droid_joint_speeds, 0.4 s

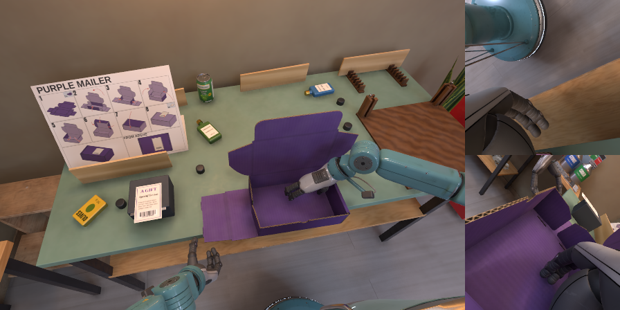R joints 47 25 -64 86 67 -54 -46, 454 -36 817, 14 1 -99, 3 100 1, 80, tips 14 -1 125, 21 94 125, 4 95 125. L joints 18 75 -68 121 6 -26 -76, 353 301 807, 91 -3 -42, 37 51 78, 52, tips 15 -14 125, 21 -80 125, 5 -80 125. Torso joints 349. Base. Camera 143 228 1517, 59 -8 -81, -18 -98 -4

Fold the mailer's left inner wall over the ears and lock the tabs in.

[0.00, 0.00, 0.00, 0.00, 0.00, 0.00, 0.00, 0.15, 0.000, 0.000, 0.000, 0.000, 0.000, 0.000, 0.000, 0.000, 0.000, 0.22, -0.11, -0.07, -0.14, 0.23, 0.00, -0.23, 0.46, 0.000, 0.000, 0.000, 0.000, 0.000, 0.000, 0.000, 0.000, 0.000, 0.000, 0.000, 0.000, 0.000]
